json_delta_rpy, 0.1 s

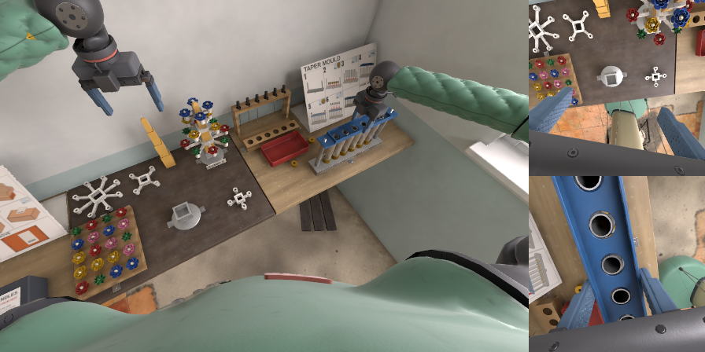R 714 -451 195, 0 0 -100, -93 -37 -1, 56. L 588 250 464, 0 0 -100, 0 -100 0, 110. Base. Camera 133 -10 840, 52 -6 -85, -12 -99 0

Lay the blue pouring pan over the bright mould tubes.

{"right": {"grip": 0.64}}
